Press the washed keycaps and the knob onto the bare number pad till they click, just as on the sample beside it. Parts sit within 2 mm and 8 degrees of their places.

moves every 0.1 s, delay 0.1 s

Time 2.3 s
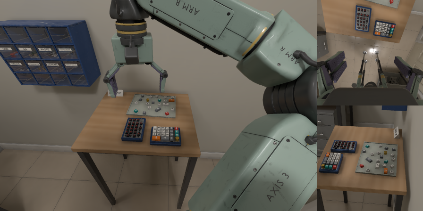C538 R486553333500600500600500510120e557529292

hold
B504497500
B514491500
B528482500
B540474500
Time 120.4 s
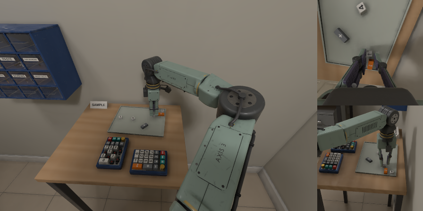C538 R494617388500600500490500600021e550556317

hold
R500501500
R499505499
R498510498
R499509499
R500504500500500500491
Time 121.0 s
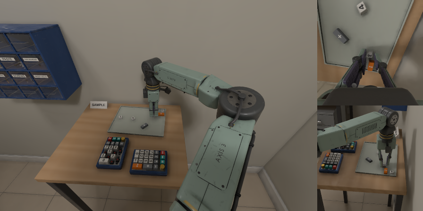C538 R493619388500600500490500600021e550557317

R500501500
hold
hold
R500499500
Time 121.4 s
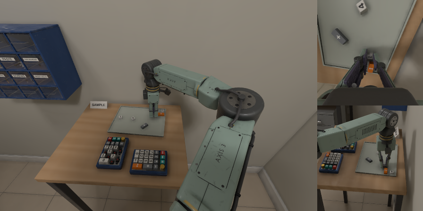C538 R493620387500600500490500600015e551557317

R500495500500500500496
R500488500500499500500
R498481497500494500500
R496477493500487500500
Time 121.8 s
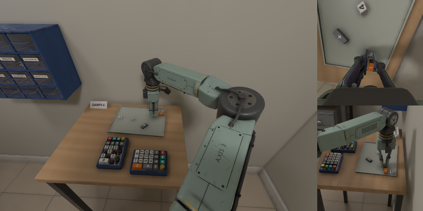C538 R493617387500600500489500599015e550555317

R492479486500473500500
R489483479500459500500
R485491472499449500500
R484497470499444500500e508509497
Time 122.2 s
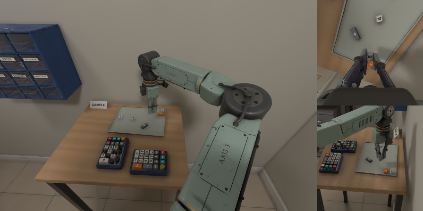C538 R490609381500600501447499585015e552553315

R484501470499443500500e508512498
R484501471500442500500e506511499
R483500470500442500500e504509500
R483500470499443500500e504512501
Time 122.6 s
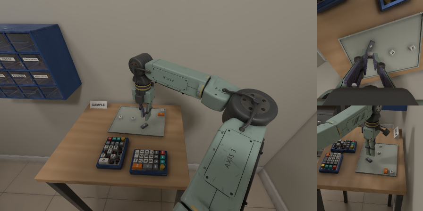C538 R484609370500600500404500528015e555557314

R484500470499442500500
R484500470499442500500
R483500470500441500500
R484500470500442500500e498502502
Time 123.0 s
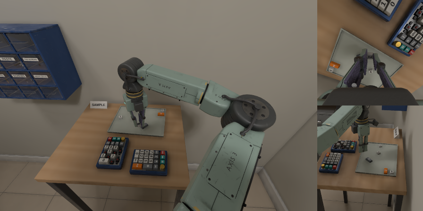C538 R477609357500600500414500448015e556561315

R484500470499442500500e498496501
R483500470499442500500e495500504
R483500470499442500500e494504506
R484501470500442500500e493497504
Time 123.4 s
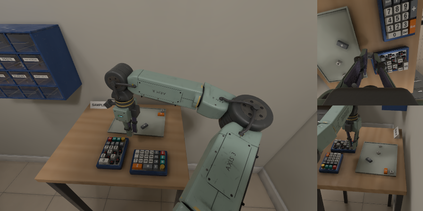C538 R470609345500600500481500402015e554562316

R484500470500441500500e493498505
R484500470499442500500
R484500470499443500500e489501508
R483501470499443500500e488497508
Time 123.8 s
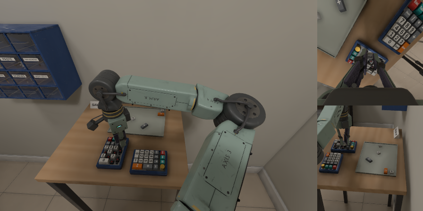C538 R463609332500600500559500419015e551562318

R485501473500448500500e487501509
R488502478499456500500e488511511
R492504485499471500500
R495504492500484500500
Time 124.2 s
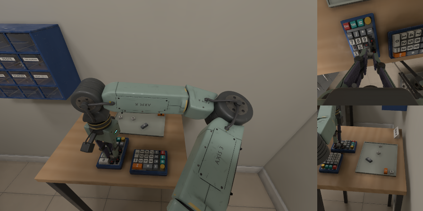C538 R457609320500600500599500486015e545564323

R498504497
R500503499500498500500
hold
R500501501
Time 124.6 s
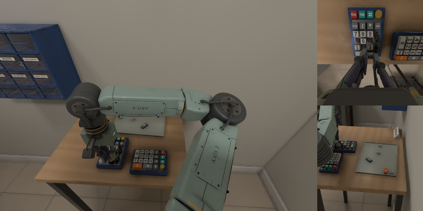C538 R456611319500600500600500495015e545565323

R500501501
hold
hold
hold
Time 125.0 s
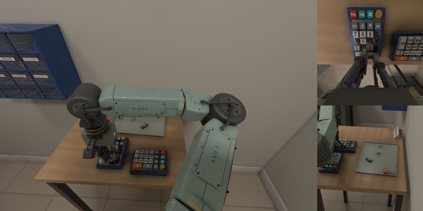C538 R456611319500600500600500495015e545565323

R500504500
R500508500
R500510501
R500508501
R500504500
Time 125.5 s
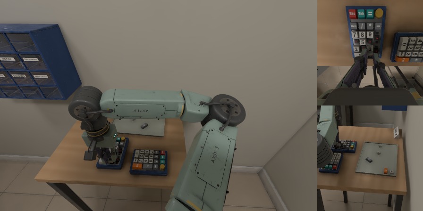C538 R456614319500600500600500495015e545567324

R500501500500500501510
R500500500500500500505
hold
hold
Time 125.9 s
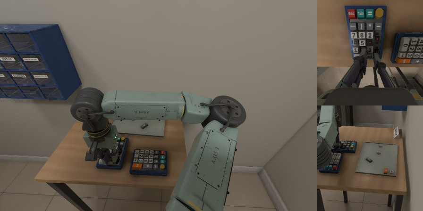C538 R456615319500600500600500495020e545567323

hold
R500499500
R500497500
hold
